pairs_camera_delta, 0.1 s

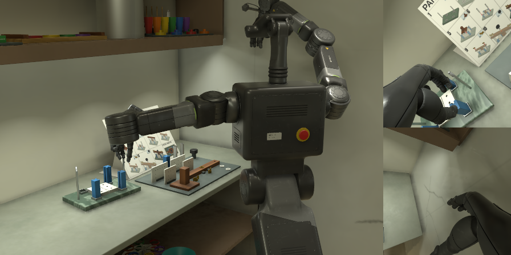R 305 -387 2018, 1 97 24, -18 -23 96, 96, tips 15 -12 123, 21 106 124, 4 106 125, -13 107 122, -28 104 102. L -274 123 1767, -1 97 24, 66 18 -73, 34, tips 15 -22 125, 24 -71 125, 6 -71 125, -10 -40 66, -21 -40 59. Base. Camera 1515, -1 -97 -24

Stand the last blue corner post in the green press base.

R: position x=+0 y=+0 z=+0 rotation rx=-0.1 ry=+0.0 rz=+0.0 | L: position x=+30 y=-31 z=+40 rotation rx=-1.4 ry=+15.0 rz=+6.1 grip=+1 thumb thumb_x=+0 thumb_y=+0 thumb_z=+0 index index_x=+0 index_y=+0 index_z=+0 middle middle_x=+0 middle_y=+0 middle_z=+0 ring ring_x=+0 ring_y=+0 ring_z=+0 little little_x=+0 little_y=+1 little_z=+1 | base forward=+0 left=+0 turn_left=+0.0
